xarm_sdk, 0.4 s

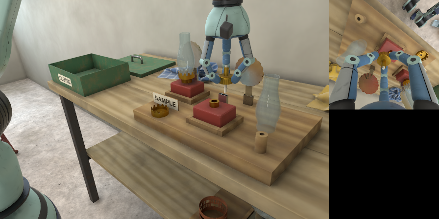R 455 -139 175, -1 -1 -100, -21 98 -1, 28, tips 0 -22 146, 18 11 146, -19 11 146. Base. Camera 47 -516 370, 48 76 -44, 82 -56 -8
arm.set_servo_cartesian([454.8, -139.5, 175.2, -179.7, -0.4, -167.9])
arm.set_gripper_position(168)
arm.move_thumb(0.0, -22.5, 145.8)
arm.move_index(18.4, 10.7, 145.8)
arm.move_middle(-19.4, 11.0, 145.9)
base.move(0.0, 0.0, 0.0)

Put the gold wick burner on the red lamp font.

arm.set_servo_cartesian([458.9, -103.8, 175.7, -180.3, 0.2, -124.6])
arm.set_gripper_position(81)
arm.move_thumb(0.0, -10.9, 140.9)
arm.move_index(4.7, 2.5, 138.9)
arm.move_middle(-5.6, 2.9, 139.0)
base.move(0.0, -0.2, 0.0)
